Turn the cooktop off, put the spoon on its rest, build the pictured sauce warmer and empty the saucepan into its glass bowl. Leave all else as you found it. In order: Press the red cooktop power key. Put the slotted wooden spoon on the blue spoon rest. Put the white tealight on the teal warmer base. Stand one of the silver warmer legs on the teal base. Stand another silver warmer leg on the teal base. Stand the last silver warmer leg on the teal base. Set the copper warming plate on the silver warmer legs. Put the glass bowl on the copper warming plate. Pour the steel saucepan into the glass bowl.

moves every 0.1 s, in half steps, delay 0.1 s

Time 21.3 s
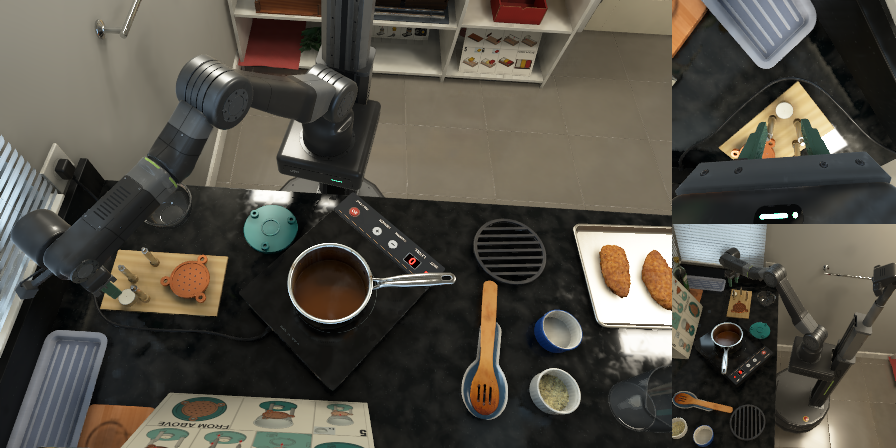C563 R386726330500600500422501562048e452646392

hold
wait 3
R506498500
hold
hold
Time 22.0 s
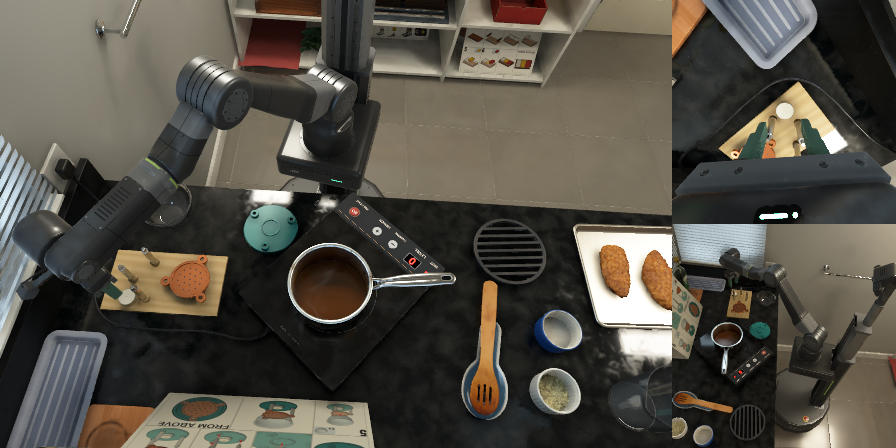C563 R386726330500600500422501562048e452646392

hold
R506514506
R510532510501502501500
R509554508
R507568504
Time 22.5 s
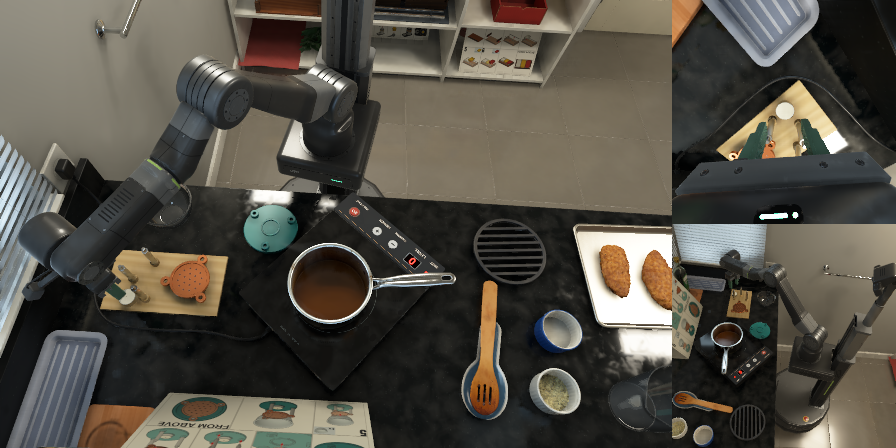C563 R387731331500600500422500563048e452647392

R503566503
R503552503
R503536503
R503524500
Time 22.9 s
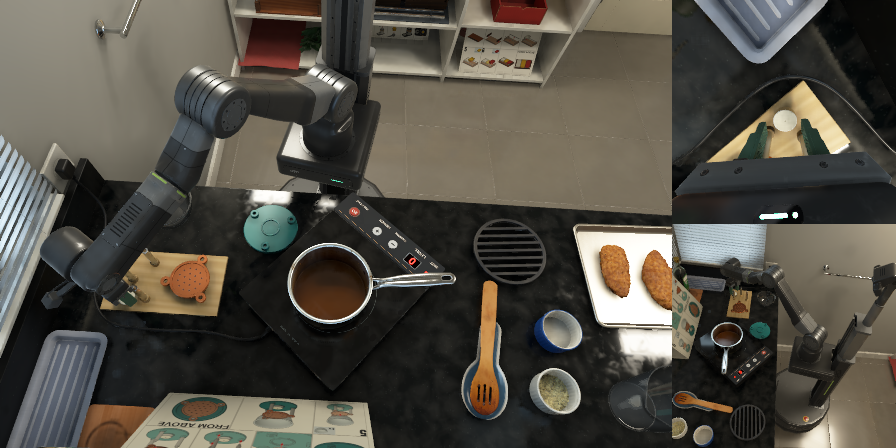C563 R388744331500600500422500563048e450650389

R503516500
R501512501
hold
hold
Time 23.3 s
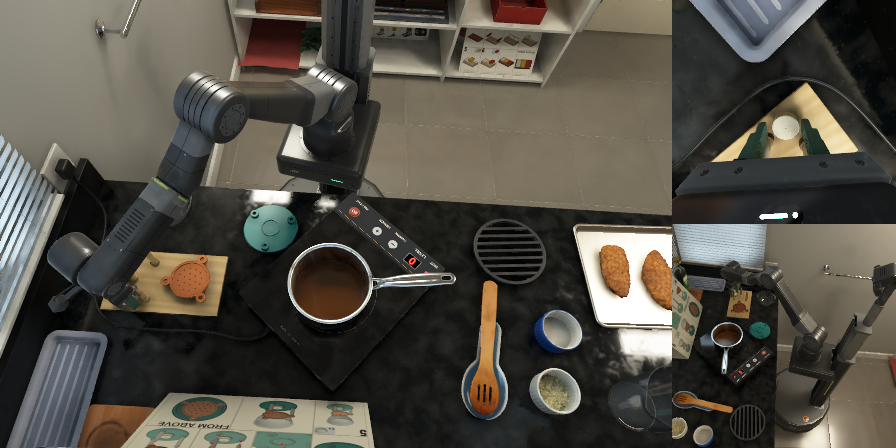C563 R387748331500600500422500563048e450651388

hold
R503498503500500500460
R500498503500500500460
R500498503500500500460
R501496501
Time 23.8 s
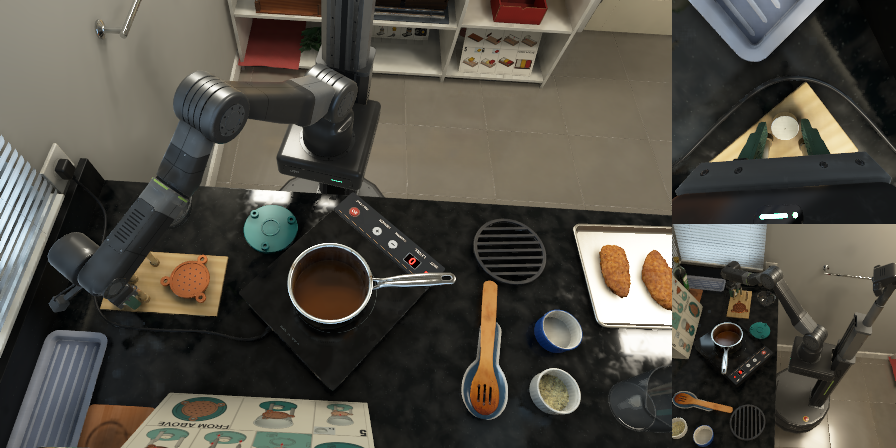C563 R387748331500600500422500563046e450652389

R504482501500500500463
R504464501
R501436501
R501412501
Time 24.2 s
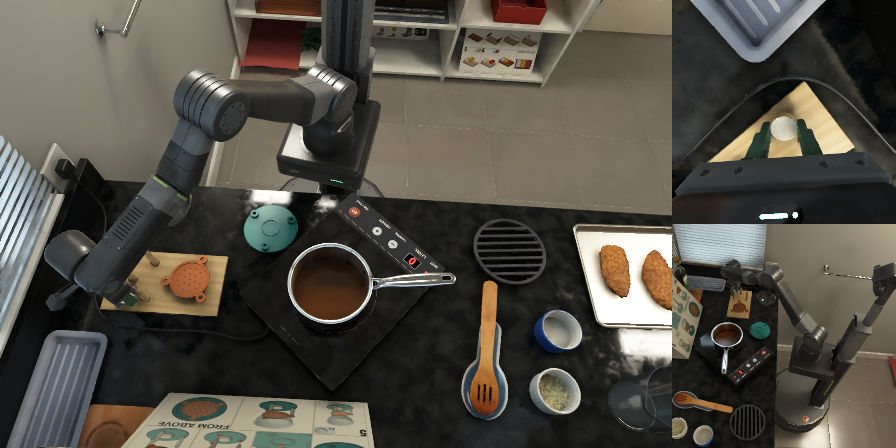C563 R387743331500600500422500563036e451649390

R507394504
R514392508
R528412517
R548442528
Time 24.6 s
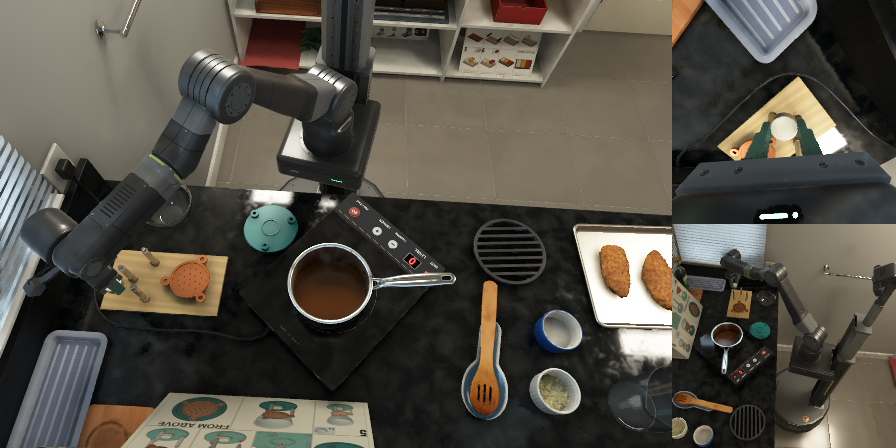C563 R389721332500600500422500563036e456640396

R571474542
R588496553
R601510560
R610516562
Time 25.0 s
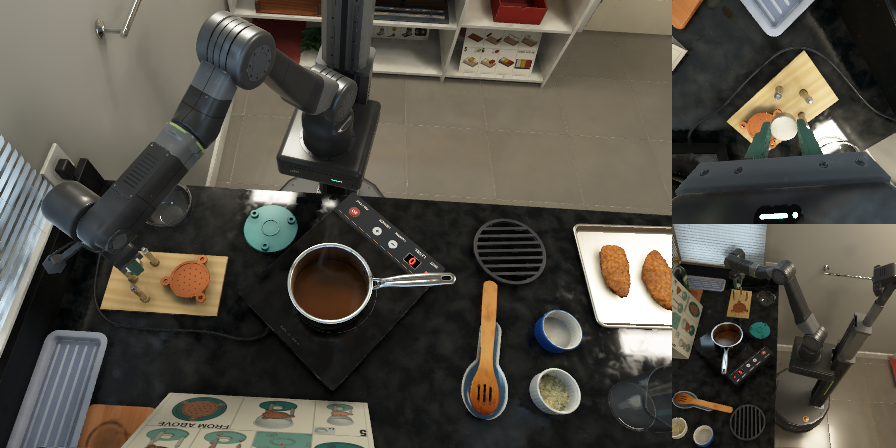C563 R405717341500600500422500563036e468626407

R611520564
R610522565
R610524565
R608526564
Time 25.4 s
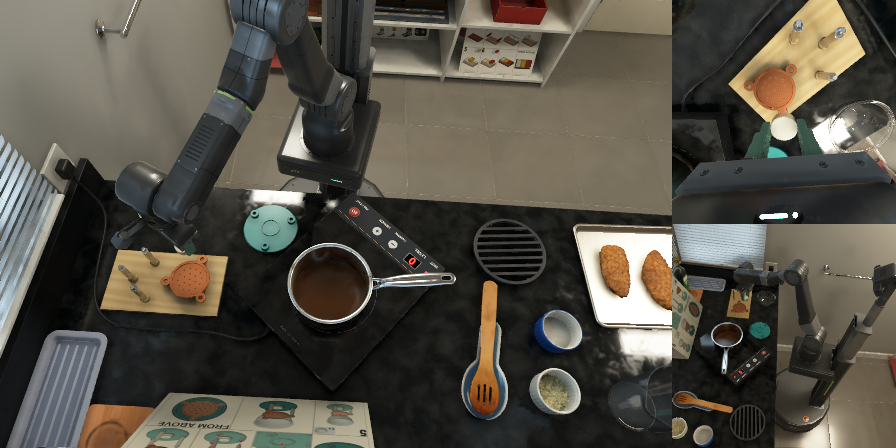C563 R430722355500600500422500563036e482616420

R607528562
R604530562
R591528556
R575524546
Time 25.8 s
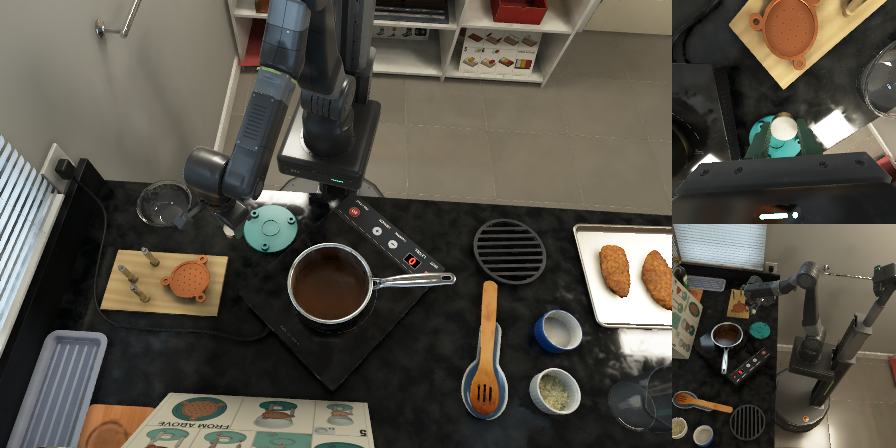C563 R453728368499600500422499563036e492611430

R557520533
R541518526
R527516518
R520514511
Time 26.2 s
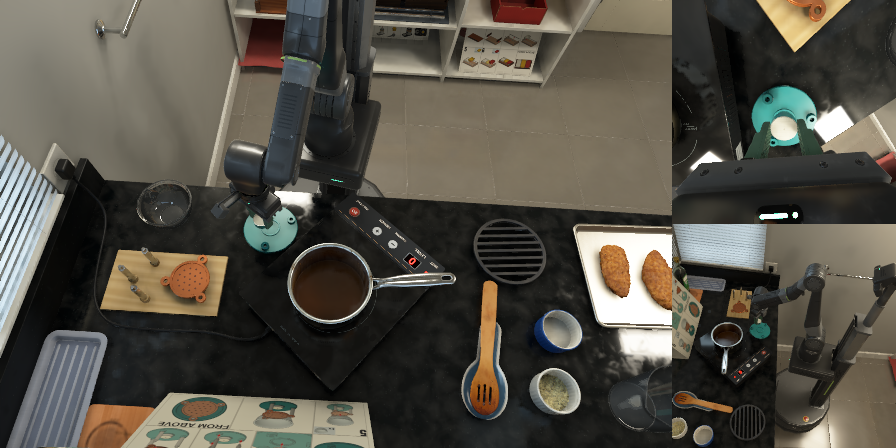C563 R464733375500600500422500563036e495610434

R511512506
R506508503
R501504501
hold
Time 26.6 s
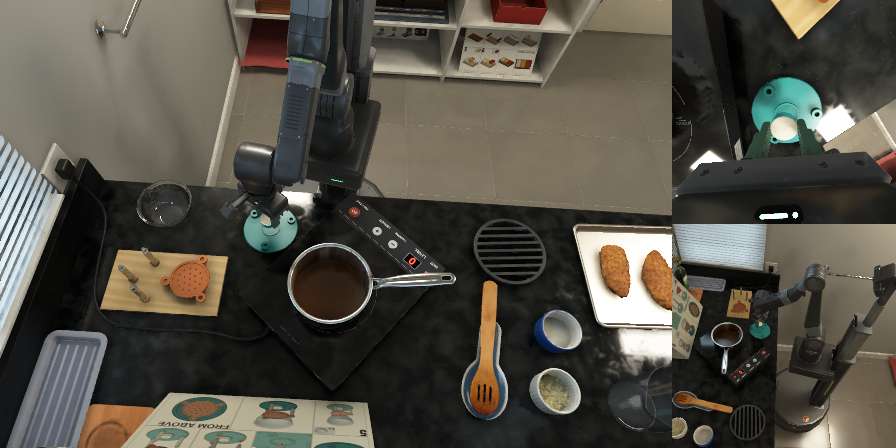C563 R466735376500600500422500563036e496610433

hold
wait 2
R499500501
hold
hold
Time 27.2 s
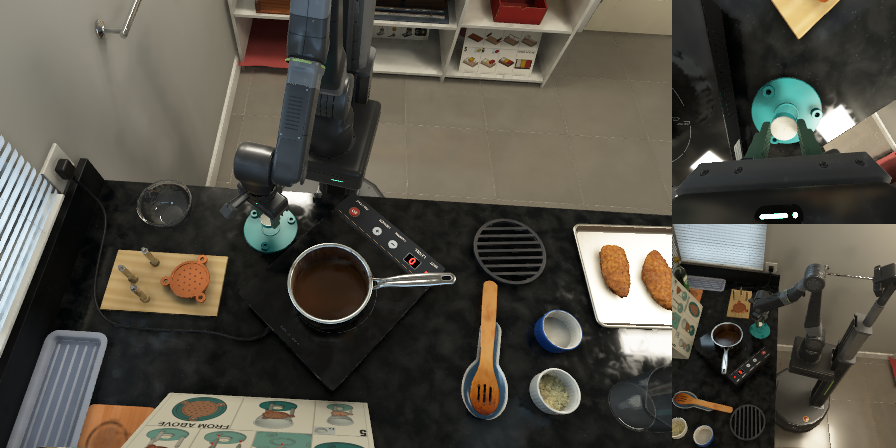C563 R466736376500600500422500563036e495610433

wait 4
R500514506
R500530508
R500538508499500499500
R500536506
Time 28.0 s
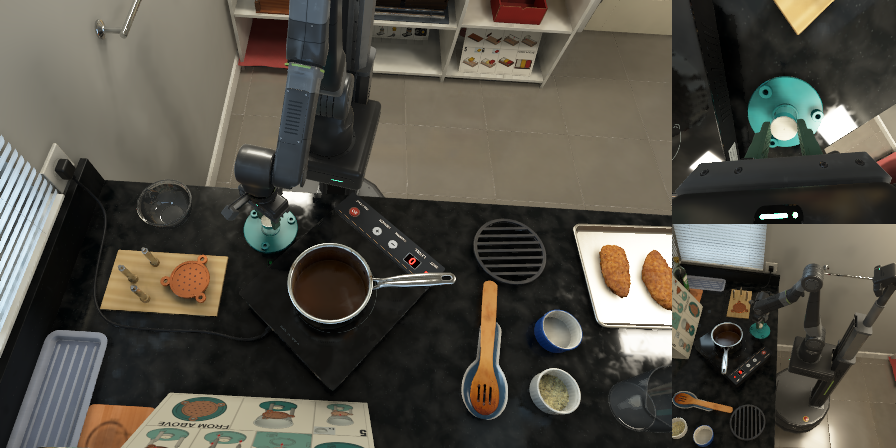C563 R466741377500600500422500563036e494611429

R500530503
R500524500
R501516501
R500510503
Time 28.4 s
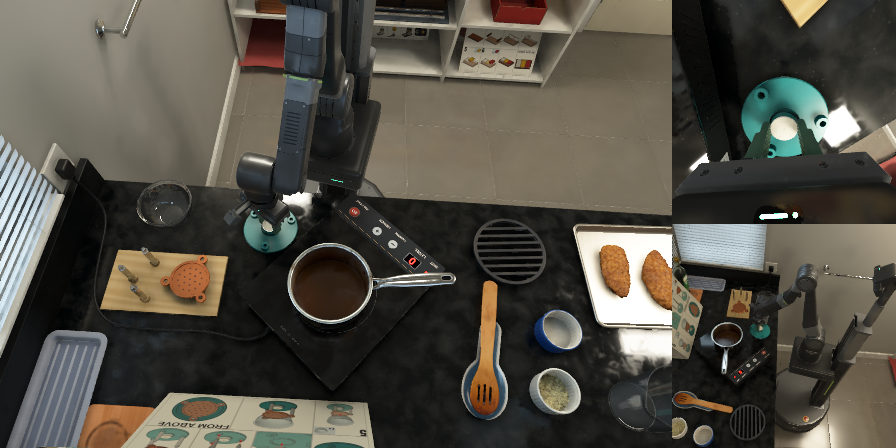C563 R466746378501600500422501563036e493613425

hold
R500506500
hold
hold
R500500500
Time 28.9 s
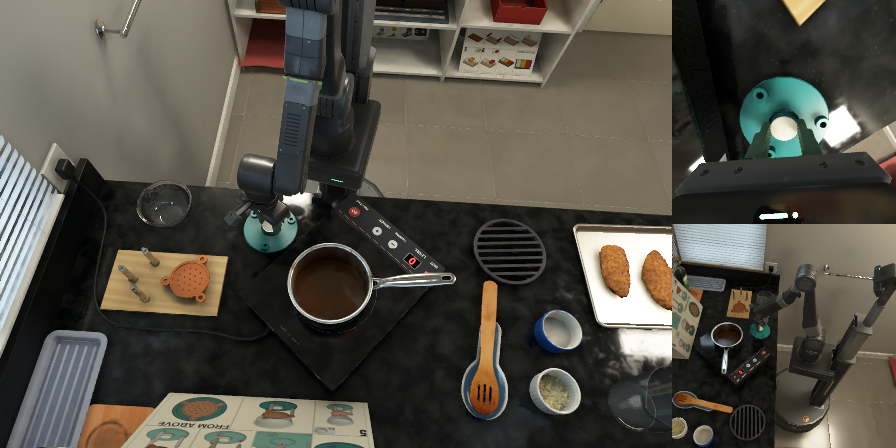C563 R466747378501600500422500563036e493613424

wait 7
R500500500500500500510
hold
hold
hold
hold
hold
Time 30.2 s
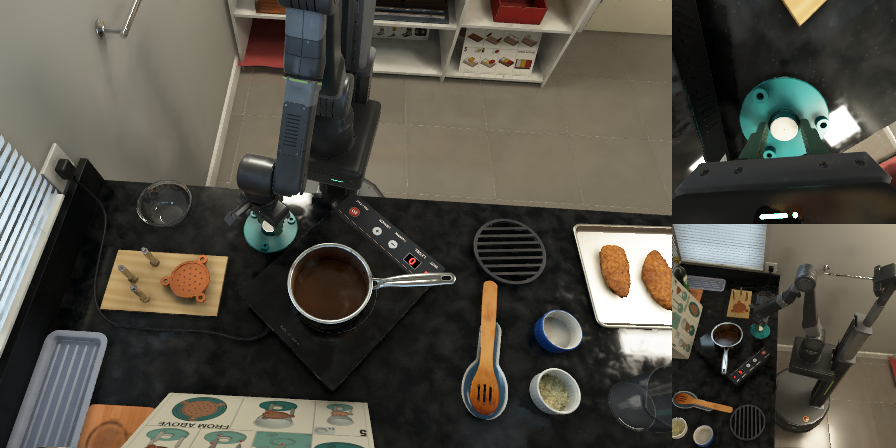C563 R466747378501600500422500563046e493613424

R500496503
R501484501
R500466500
R493442499
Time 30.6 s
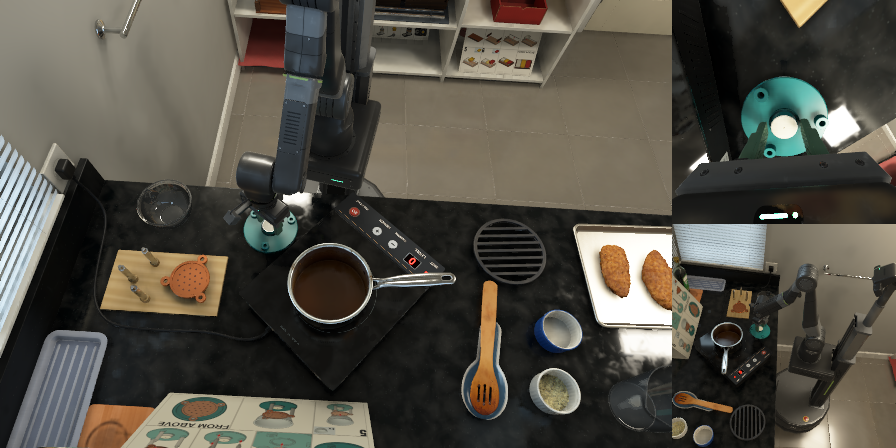C563 R466744378501600500422500563046e494612427

R479426496
R450432485
R422448471
R399466463
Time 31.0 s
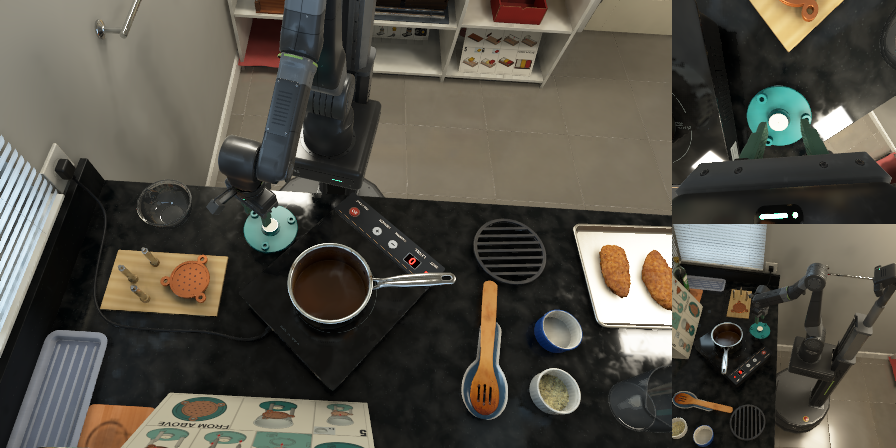C563 R455729374501600500422501563046e492610433

R386476459
R382482457
R381484459
R382488460
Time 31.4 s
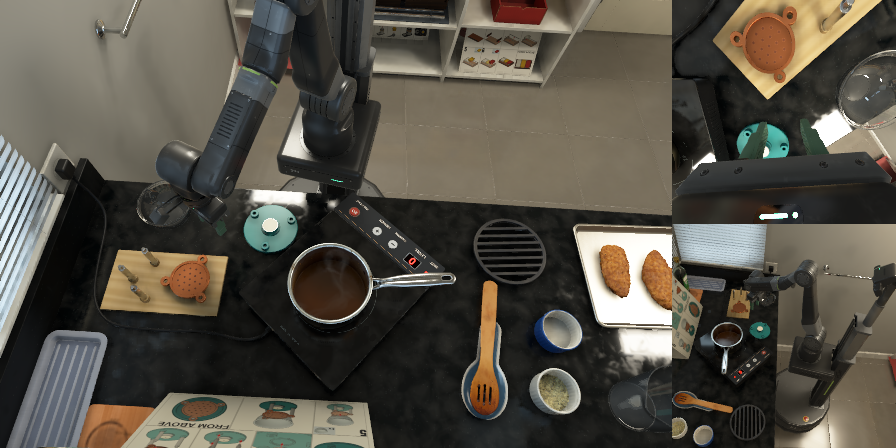C563 R430725365501600500422501563046e481615423

R388490460499498504500
R402492466
R419494471499500501500
R438496478
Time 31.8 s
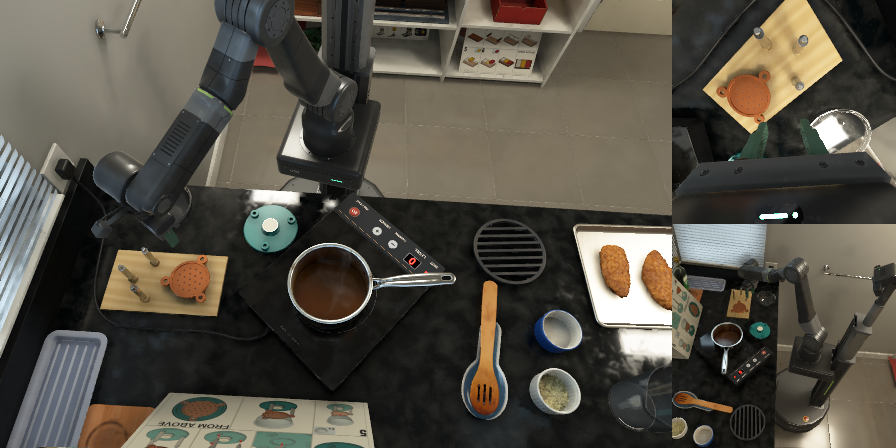C563 R407723357500600500422500562046e468623414

R456500485
R470500490
R480502492
R489504494
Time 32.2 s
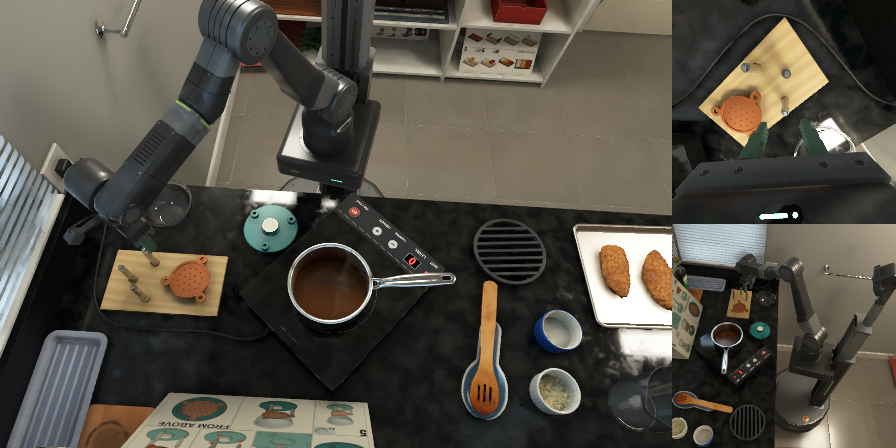C563 R399724355500600500422500562046e463627410

R496506499
hold
R501500501
hold
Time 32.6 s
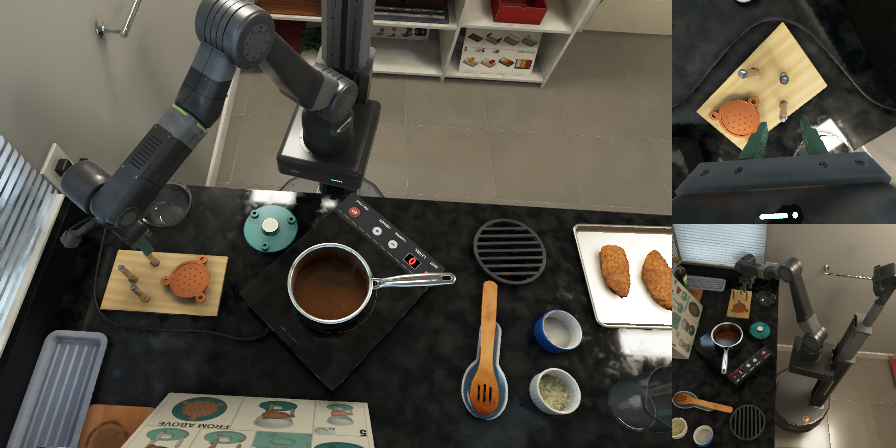C563 R398725354500600499422500562046e462627409

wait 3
R504498501
R504496501
hold
hold
R501500501
R503512500
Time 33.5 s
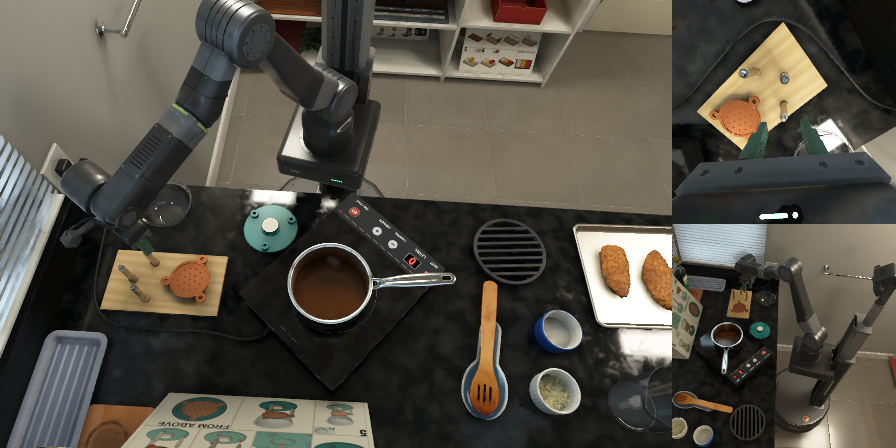C563 R398725354500600499422500562046e462627409

R503524497
R501540496
R501548499501500501500
R501546501
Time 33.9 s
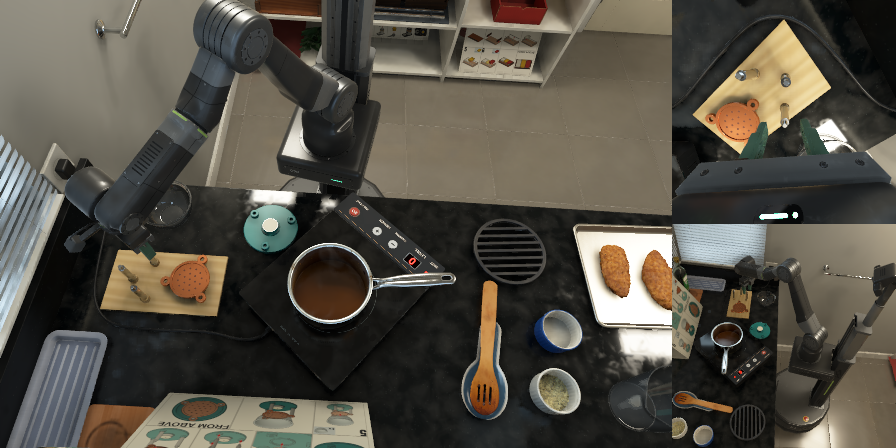C563 R398732353500600500422500562046e460630406

R501536501500500500500
R503526503
R503518503
R503510500
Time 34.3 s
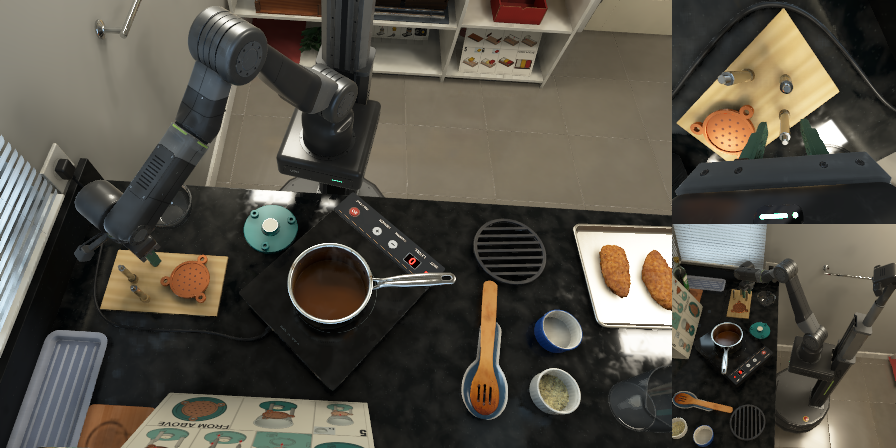C563 R398740353500600500422500562046e459632404

R503506500
R501504501
R501500501
hold
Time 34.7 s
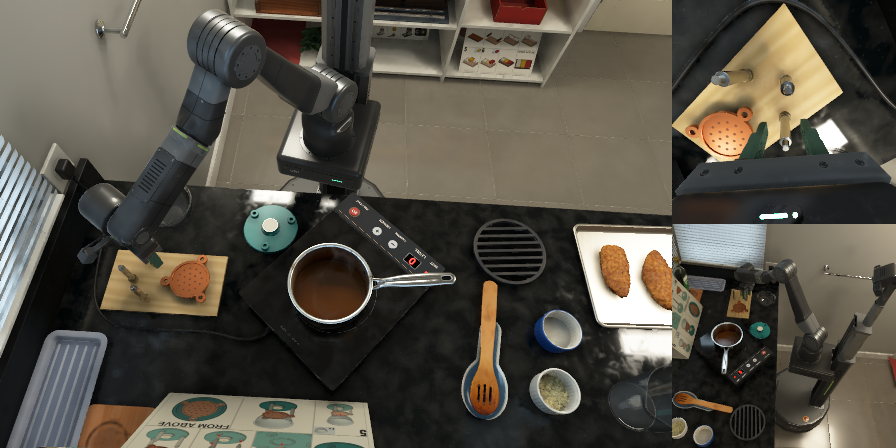C563 R398741353500600500422500562046e458633404

hold
R501498501500500500460
R501498501500500500460
R503498503500500500460
hold
R503498500500500500473
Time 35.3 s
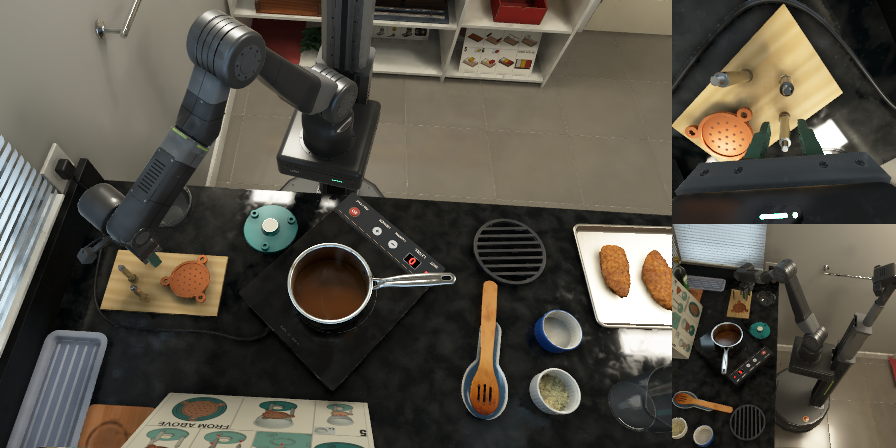C563 R398741353500600500422500562017e458633404

hold
R503496500
R503484500
R504464501
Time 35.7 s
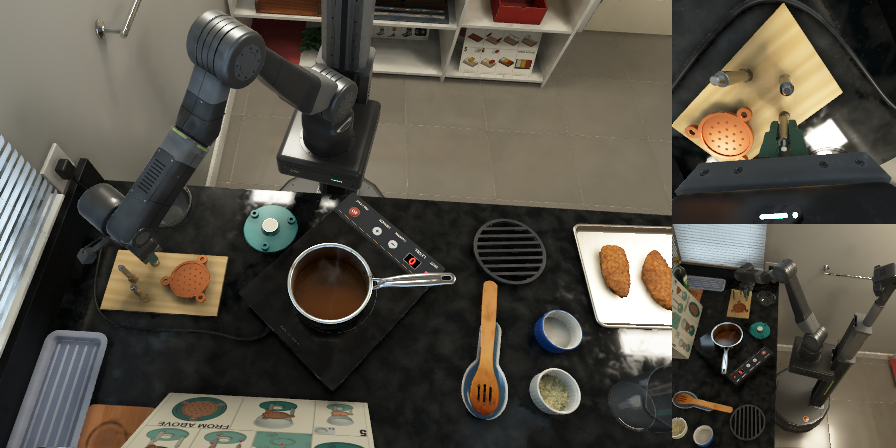C563 R398741353500600501422500562013e458633404

R514440505
R528424511
R558430523
R585448533
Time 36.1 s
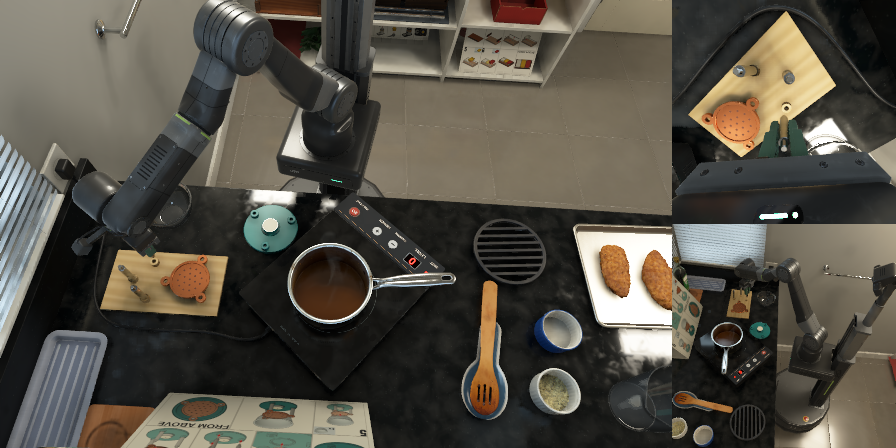C563 R403728355500600500422500562013e466625411

R607462540500500500500
R616470544
R621478545
R622484547
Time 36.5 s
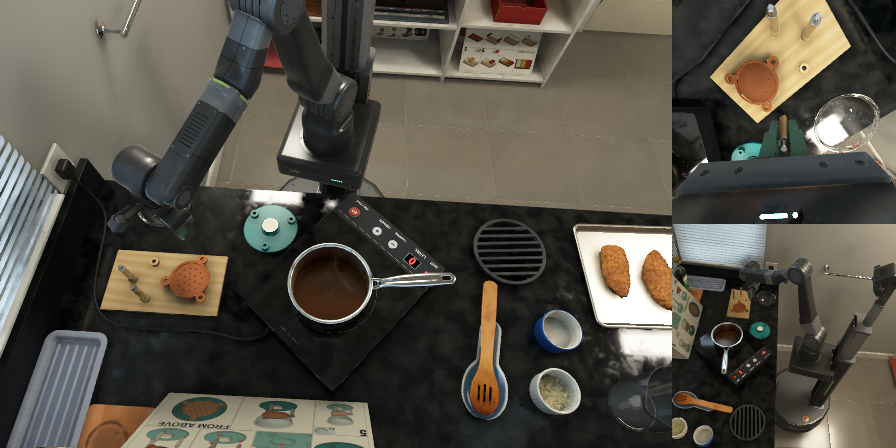C563 R426720363499600500422500562013e482614425

R621494545
R619504547
R618518545
R615528543
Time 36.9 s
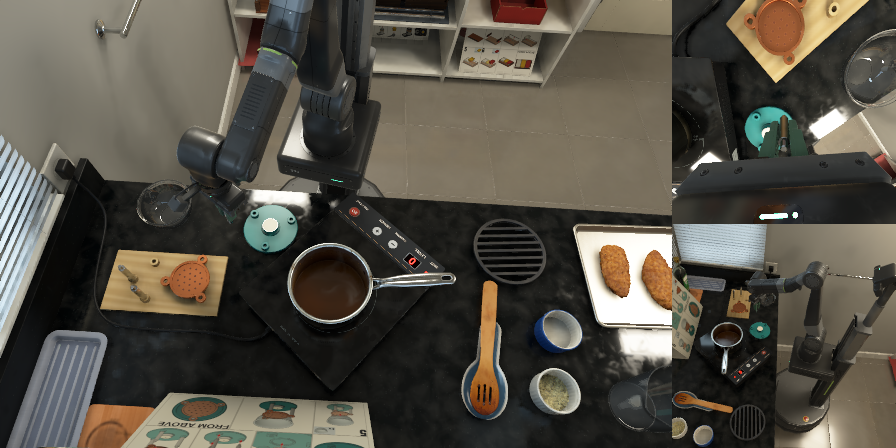C563 R452720373499600500422499562013e495609439

R601532537
R584530532
R563526525
R544522518
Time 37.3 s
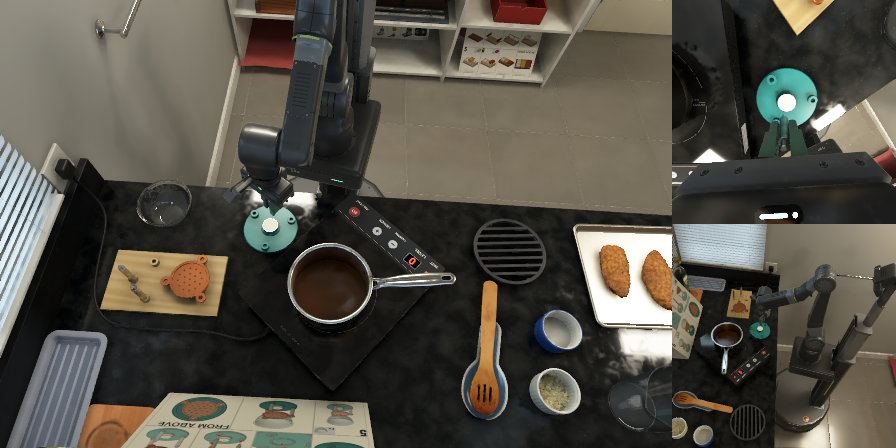C563 R473727380499600500422499562013e500608446

R528518511
R518516507
R511514503
R506510500
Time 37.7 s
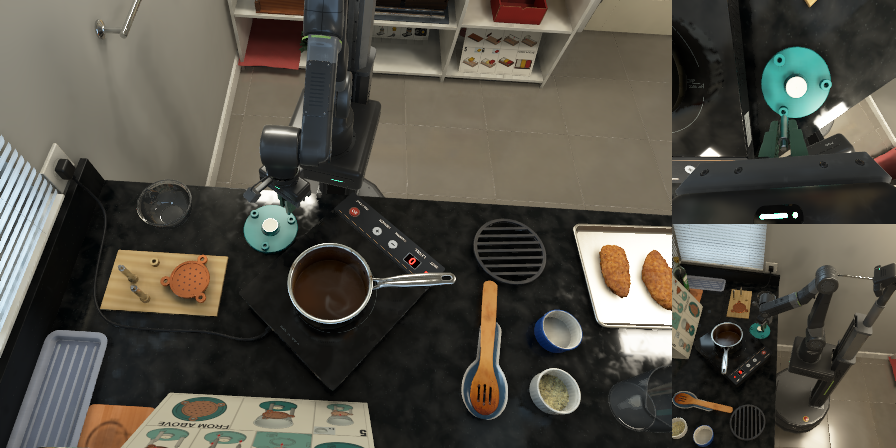C563 R479731383500600500422500562013e500608445

R501504501
hold
hold
R500500500
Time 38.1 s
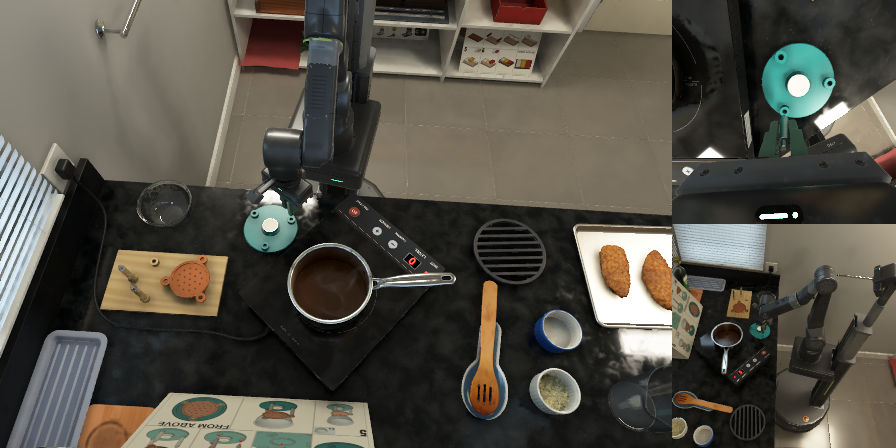C563 R479732383500600500422500562013e500608445

R500502500
R500512500
R499522501
R499526501
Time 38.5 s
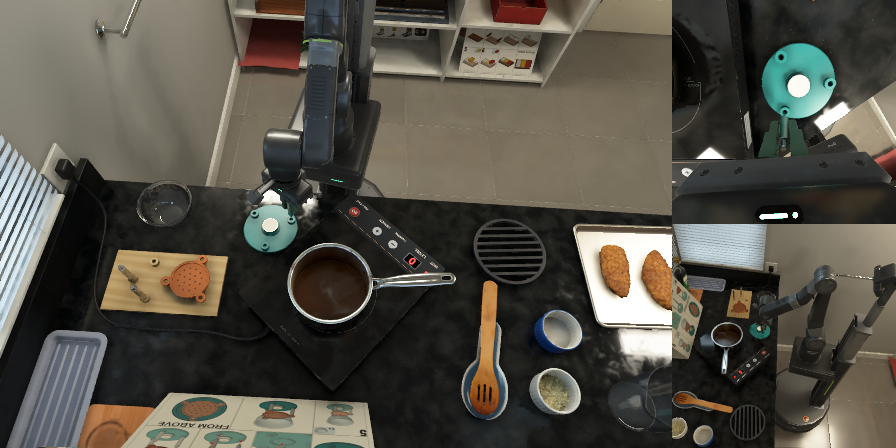C563 R479734382500600500422500562013e500608442

R499524501
R500520500
R500516500
R500512500
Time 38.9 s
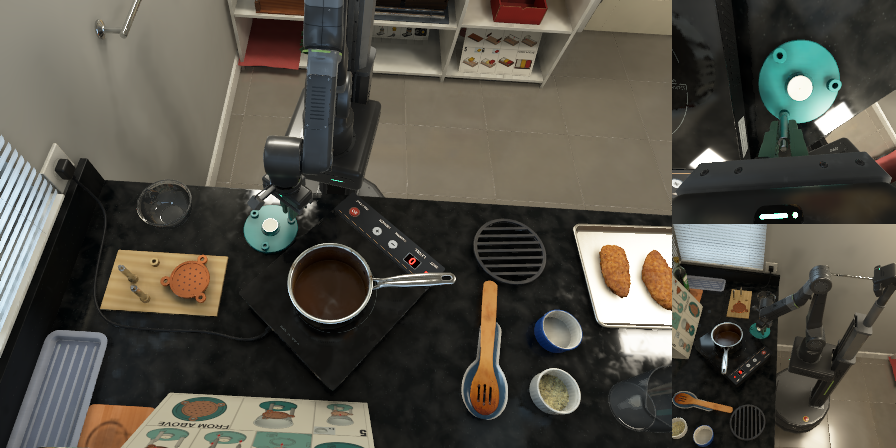C563 R479739383500600500422500562013e500609437

R500510500
hold
hold
R500500500
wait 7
R500500500500500500523
hold
hold
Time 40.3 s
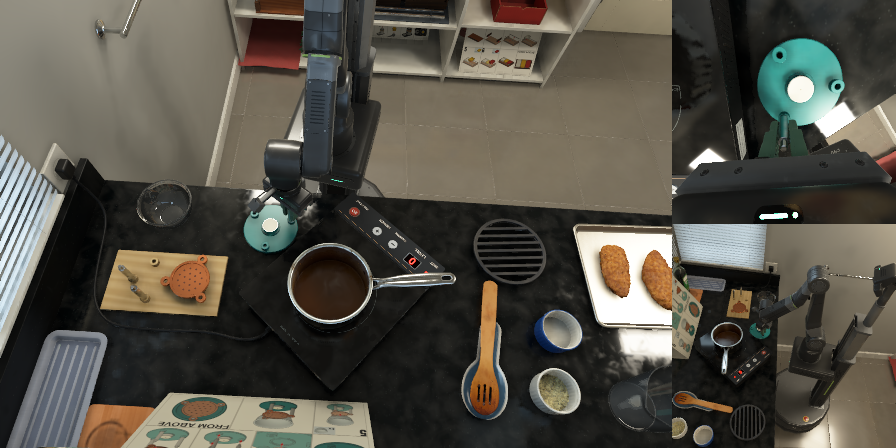C563 R479740383500600501422500562013e499609436

hold
hold
hold
hold
R501490501
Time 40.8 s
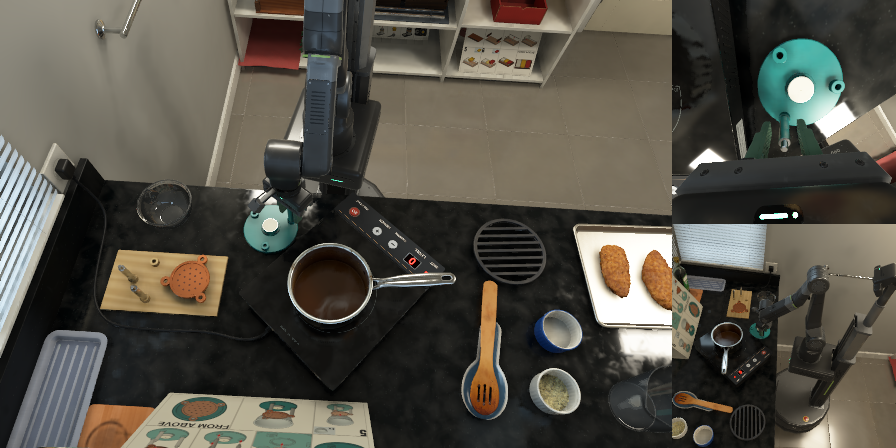C563 R479740382500600500422500562036e499609436

R501476501
R499452501
R497426500497500500500
R484420490
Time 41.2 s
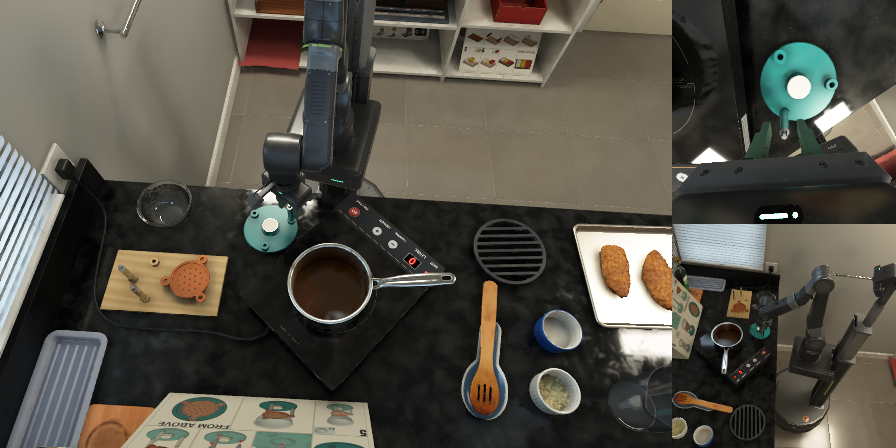C563 R479730382500600500422500562036e500608446

R463432478500500500500
R437456458
R412482442
R397500433
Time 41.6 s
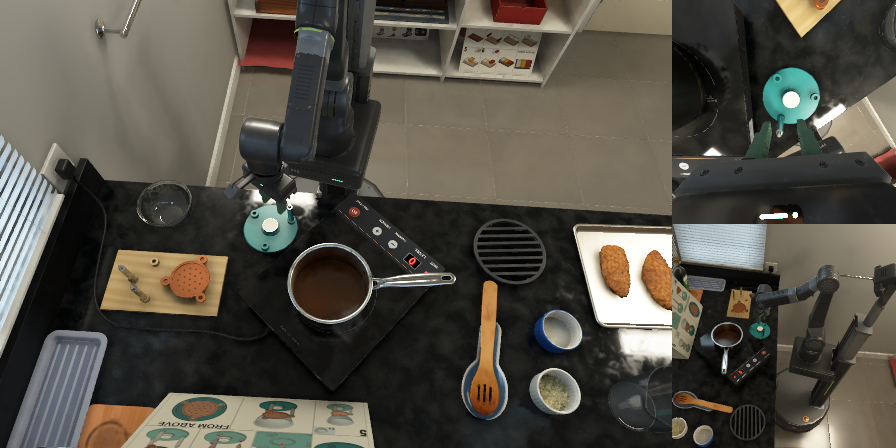C563 R466720374500600499422501562036e498608443

R392506430
R390504429
R390504429
R392504430
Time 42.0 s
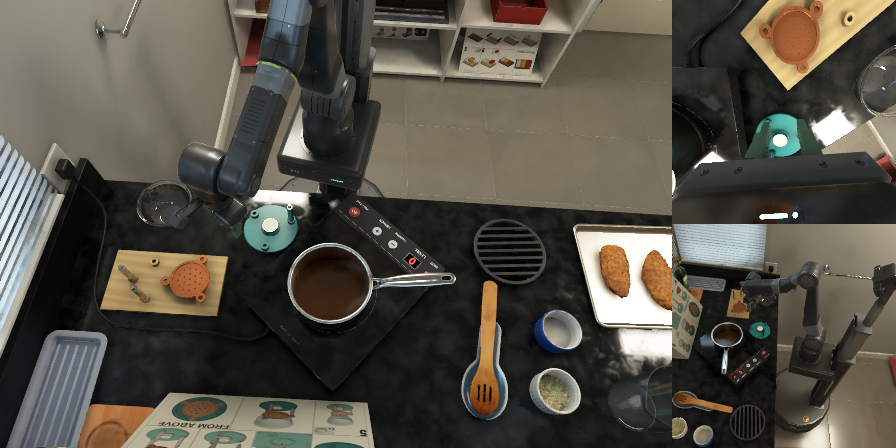C563 R442721359501600500422501562036e486614424

R392504430
R392504430
R392506430
R402504437
